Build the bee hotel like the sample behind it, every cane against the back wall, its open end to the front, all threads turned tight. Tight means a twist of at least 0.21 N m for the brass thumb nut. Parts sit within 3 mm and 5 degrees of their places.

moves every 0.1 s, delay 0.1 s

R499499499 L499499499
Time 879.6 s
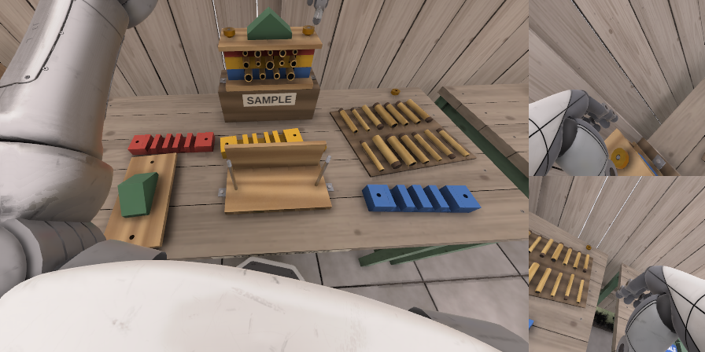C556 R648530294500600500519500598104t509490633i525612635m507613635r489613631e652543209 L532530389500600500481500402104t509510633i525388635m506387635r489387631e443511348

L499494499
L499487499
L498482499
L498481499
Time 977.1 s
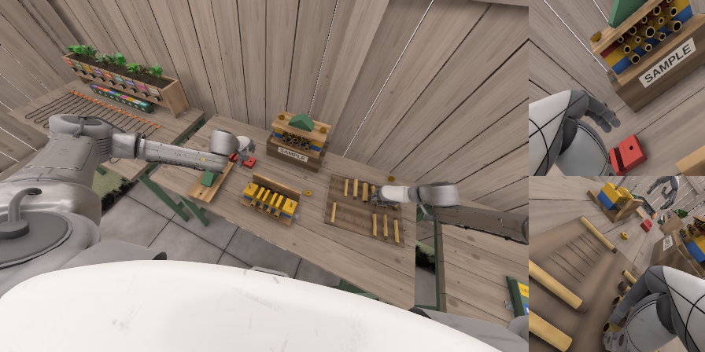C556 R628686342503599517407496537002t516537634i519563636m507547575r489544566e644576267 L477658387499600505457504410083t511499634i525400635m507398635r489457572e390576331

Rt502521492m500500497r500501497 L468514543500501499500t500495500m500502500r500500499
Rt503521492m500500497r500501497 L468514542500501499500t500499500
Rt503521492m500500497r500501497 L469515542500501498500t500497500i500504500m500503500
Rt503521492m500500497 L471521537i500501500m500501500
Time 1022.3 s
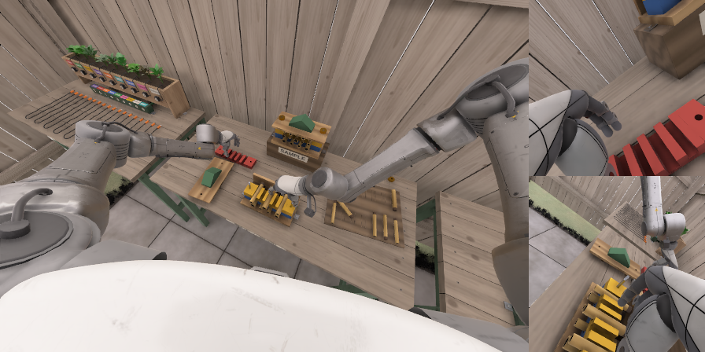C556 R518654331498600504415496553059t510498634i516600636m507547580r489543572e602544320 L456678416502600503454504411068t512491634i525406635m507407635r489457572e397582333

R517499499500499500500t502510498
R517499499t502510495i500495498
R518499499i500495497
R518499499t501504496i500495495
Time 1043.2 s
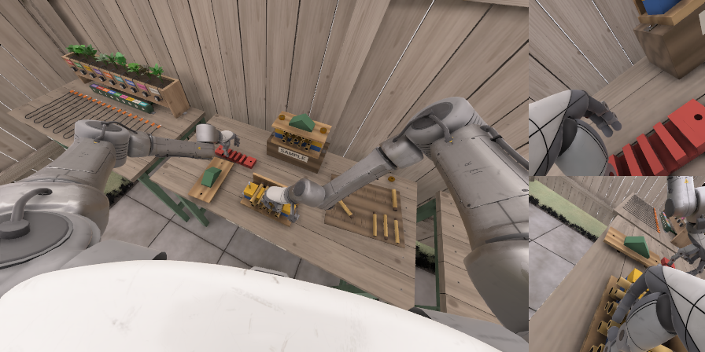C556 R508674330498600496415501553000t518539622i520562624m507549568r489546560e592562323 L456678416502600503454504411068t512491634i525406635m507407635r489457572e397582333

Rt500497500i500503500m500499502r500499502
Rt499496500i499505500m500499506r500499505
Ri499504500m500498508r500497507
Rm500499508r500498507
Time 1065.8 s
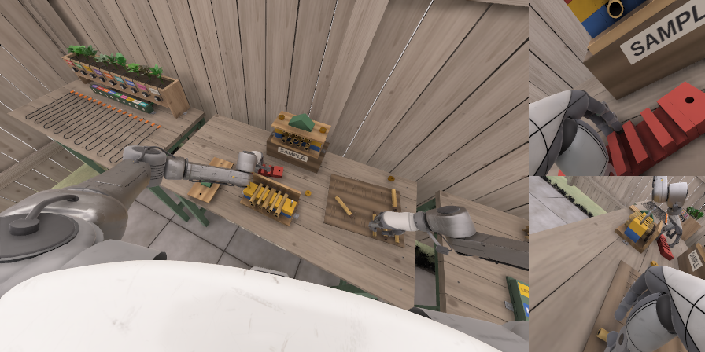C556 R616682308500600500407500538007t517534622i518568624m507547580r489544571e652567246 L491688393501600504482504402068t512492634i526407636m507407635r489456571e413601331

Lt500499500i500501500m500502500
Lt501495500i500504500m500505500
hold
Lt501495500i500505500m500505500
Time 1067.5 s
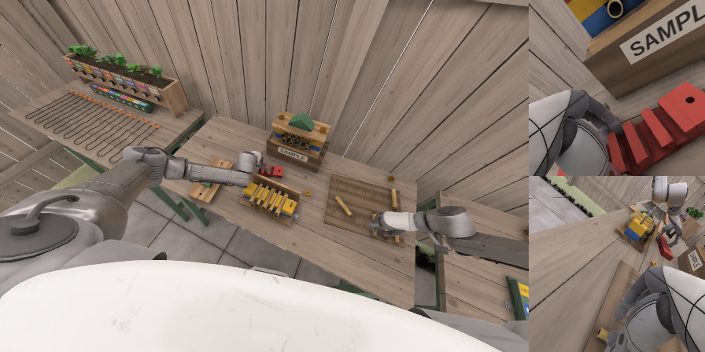C556 R616682308500600500407500538007t517534622i518568624m507547580r489544571e652566246 L491688393501600504482504402052t513484634i526416635m506416635r489456565e413601330

L499476500t502473495r500499497
L499462499t502473495
L499453497t502473494r500499498e489473512
L501449490500502501500t502473495i498508499
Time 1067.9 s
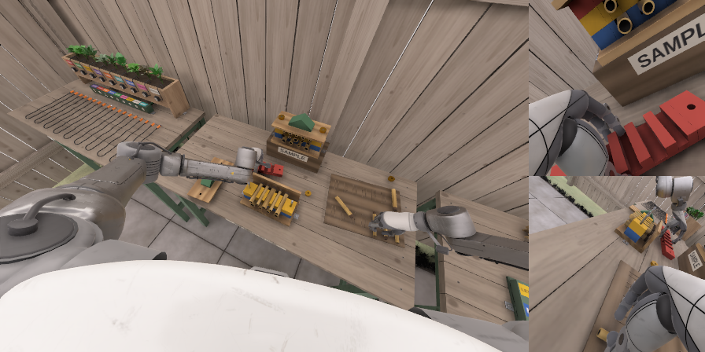C556 R616682308500600500407500538007t517534622i518568624m507547580r489544571e652566246 L491679393501600504482505402050t513483634i526420635m506415636r489455562e409597332

L503450482499504500500t502473495r500498499
L506459470499505500500t501474495m501516496
L508468460499507500500t501474494e489487501
L510478451500508500500t501474494e491493499
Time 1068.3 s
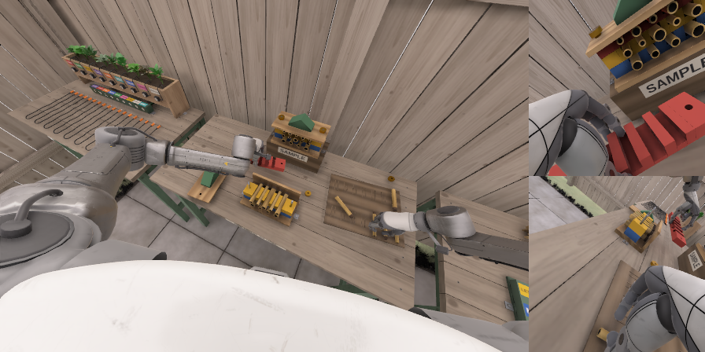C556 R616682308500600500407500538007t517534622i518568624m507547580r489544571e652567246 L493660386501600504478504402049t513483634i526420635m505415636r489453560e403587335

L510486448500509499500t501474494e494499497
L510490446499509499500t501475494i498509498m501517495e496504496
L511491447499509499500t501475495e499506496
L511492448499509499500t501475495e502507497
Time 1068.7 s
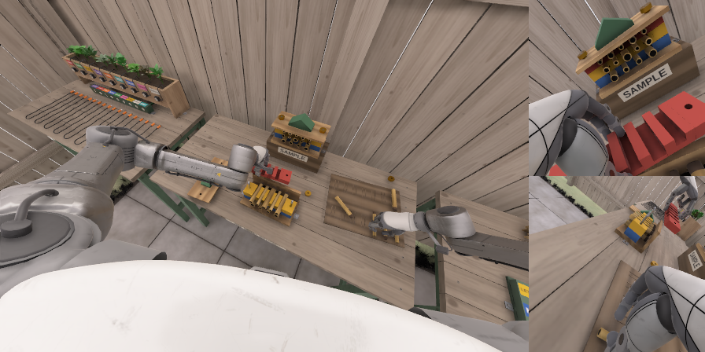C556 R616682308500600500407500538007t517534622i518568624m507547580r489544571e652567247 L497653366503600505467505406049t513482634i526419635m506414636r489453560e399586333

L510494451499508499500t501475495
L507503465499506500500t501474494
L503511480499504500500t501474494
L501511492t500474494
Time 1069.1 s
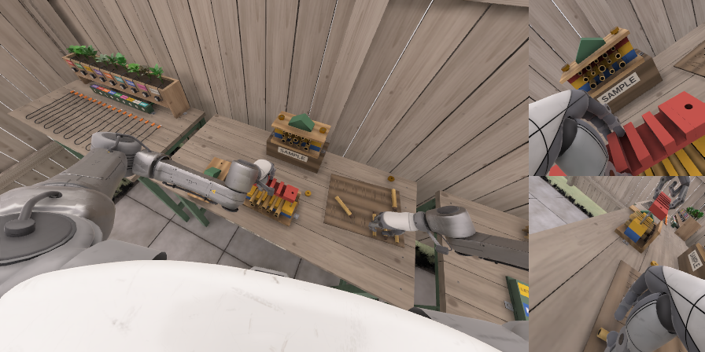C556 R616682308500600500407500538007t517534622i518568624m507547580r489544571e652567247 L501651347504600504457505410049t513483634i526420635m506415636r489453560e400591332

Lt500475495
Lt500474495
Lt500474495
Lt500474495
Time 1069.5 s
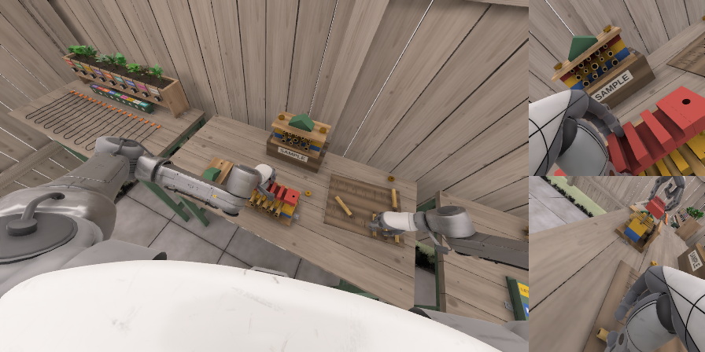C556 R616682308500600500407500538007t517534622i518568624m507547580r489544571e652567247 L502654345504600503455504411050t513483634i526420635m507414636r489453560e401593330

L498500498501501498500t500474495
L498500498502503496500t500474495
L498500497502503495500t500474495
L498499497501503495500t500474495
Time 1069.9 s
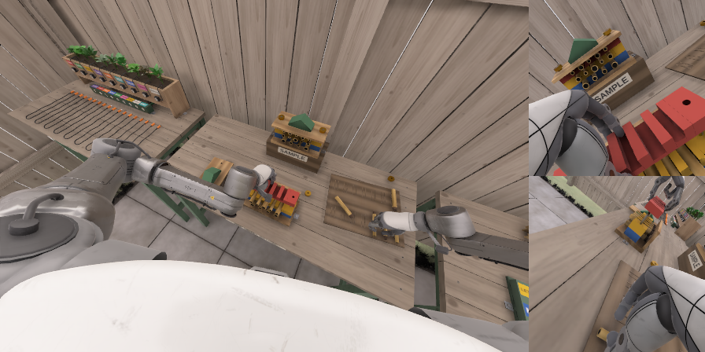C556 R616682308500600500407500538007t517534622i518568624m507547580r489544571e652567247 L502654345508600504453507412050t513483634i526420635m507415636r489453560e399593329

Lt500474495
L499499499501501498500t500474494
Lt500474494
Lt500474494
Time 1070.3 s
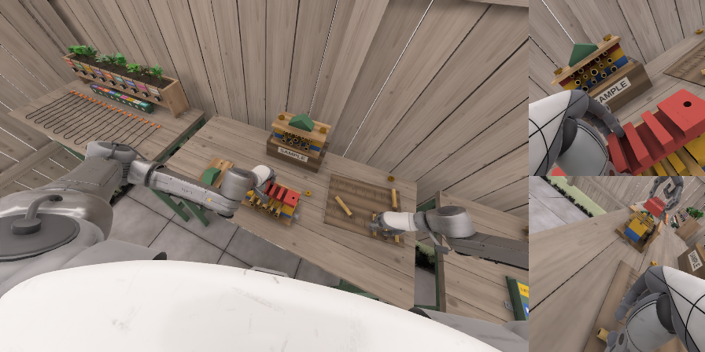C556 R616682308500600500407500538007t517534622i518568624m507547580r489544571e652567247 L502655345512599505452510413050t513483634i526420635m507415636r489453560e396593327

L499499499499500500500t500474495
L498501499498500498500t500474495
L498502500496501496500t500474495
L498504500t499474495e496497499
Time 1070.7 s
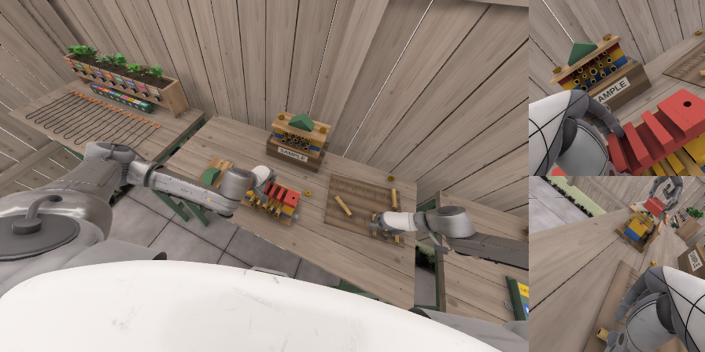C556 R616682308500600500407500538007t517534622i518568624m507547580r489544571e652567247 L502655345513599503452509413050t513483634i526420635m507415636r489453560e395594327

L499505500499500498500t499474494i499508499e500499500
L499505499t499474494
L499504499t499474494
L499504499t499474495
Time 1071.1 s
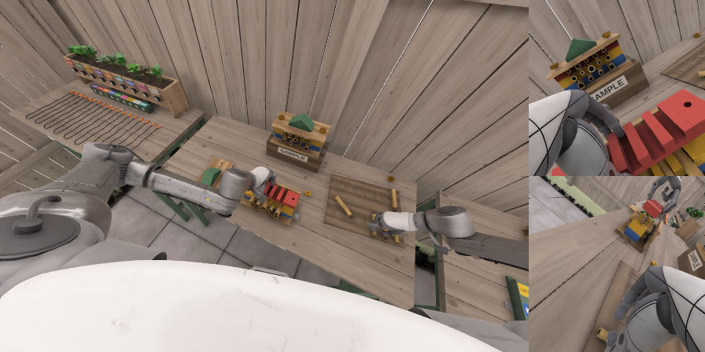C556 R616682308500600500407500538007t517534622i518568624m507547580r489544571e652567247 L502658345516599501452509413049t513483634i526420635m507414636r489453560e394594326

L499505499t499475495
L499505499t499475495
L499505499t499474495
L499504499t499474495
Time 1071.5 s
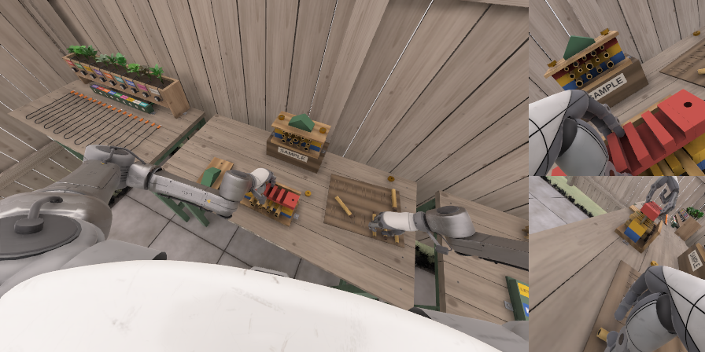C556 R616682308500600500407500538007t517534622i518568624m507547580r489544571e652567247 L502660345516599501452509413049t513483634i526420635m507415636r489453560e394595325

L499504499t499474495
Lt499474495
Lt499474495
Lt499474494
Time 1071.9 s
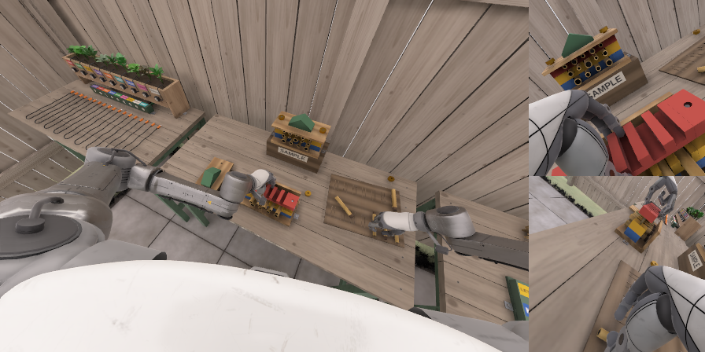C556 R616682308500600500407500538007t517534622i518568624m507547580r489544571e652567247 L502662345516599501452509413049t513483634i526420635m507415636r489453560e395596324

Lt499474494
L499500499t499474494
L498505500t499474495
L498510500t499474495
L498514499t499474495
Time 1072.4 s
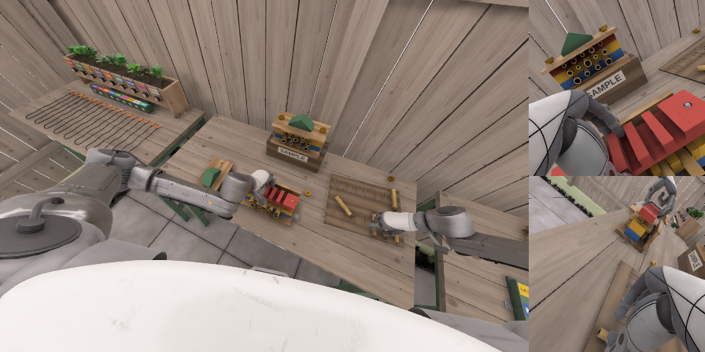C556 R616682308500600500407500538007t517534622i518568624m507547580r489544571e652567247 L502663345516599501452509413049t513483634i526420635m507415636r489453560e395597324

L499515499t499474495
L499512499t499474495
L499507499t499474494e502502501
L499503499t499474494
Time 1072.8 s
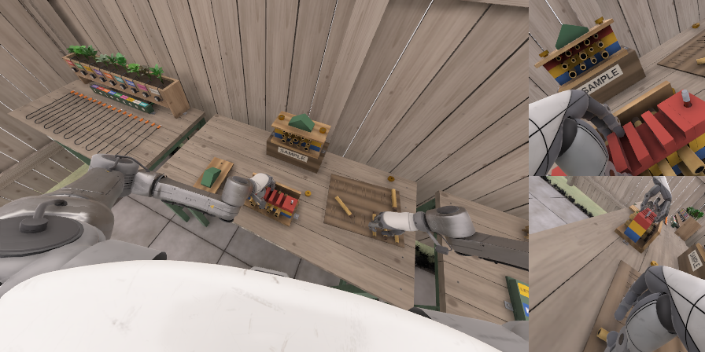C556 R616682308500600500407500538007t517534622i518568624m507547580r489544571e652567247 L502669345516599501452509413050t513483634i526420635m507415636r489453560e395600322

Lt498474494
Lt498474494
Lt498474495
L499499500500500500500t498474495
Lt498474495
Lt498474494
Lt498474494i499507499
Lt498474494
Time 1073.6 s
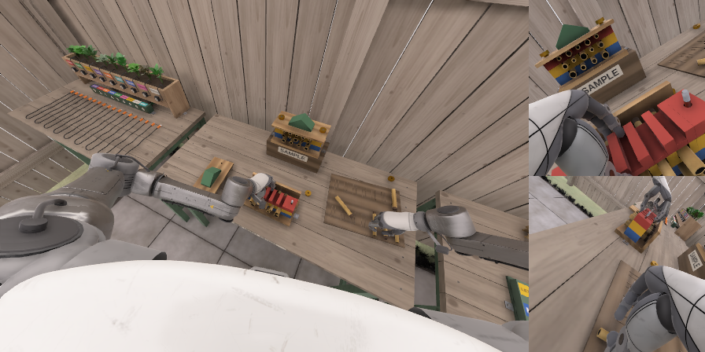C556 R616682308500600500407500538007t517534622i518568624m507547580r489544571e652567247 L502668345516599502452509413050t513483634i526420635m507415636r489453560e395600322

Lt498474494
Lt498474494
Lt498474495
Lt498475495m500516495
L499500499t499488498i500503499m500508498
L499501499499500500500t500500499i500499500m500500501
L498502499t500501500m500499500
hold
Lt500500501i500498500m500499499
Lt500501500i500497500m500499500
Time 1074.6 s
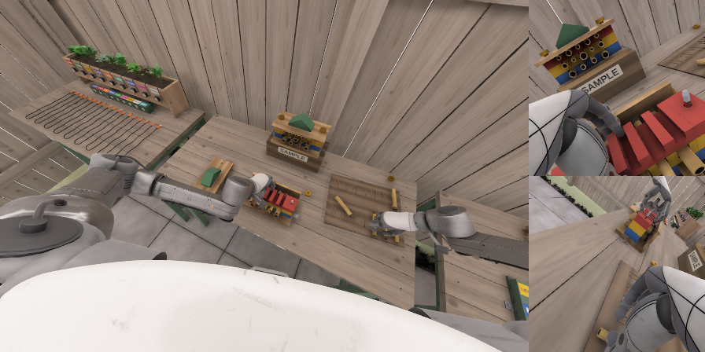C556 R616682308500600500407500538007t517534622i518568624m507547580r489544571e652567247 L502669345517599501452509413053t513485634i526420635m507413636r489453560e395600322

Lt499505500i500492501m500495500r500501501
Li500487501m500494500r500502505
Lt499503500i499486501m500496500r500503507
Li499490500m500500499r500503507
Li500500499m500502500r500501506
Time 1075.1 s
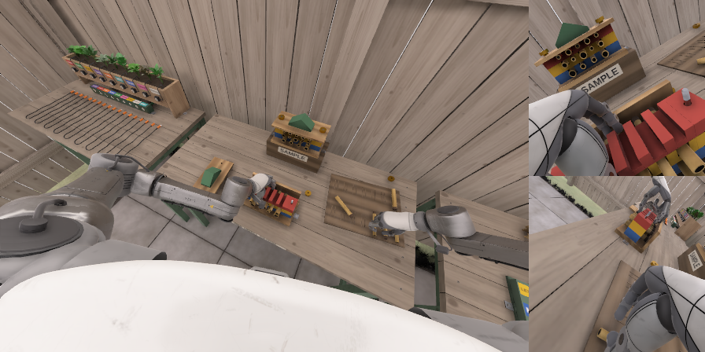C556 R616682308500600500407500538007t517534622i518568624m507547580r489544571e652567247 L502669345517599501452509413066t512490634i526408636m507408636r489455564e395600322

Lt500499500i500503500m500502500
Lr500500503
Li500502500
hold
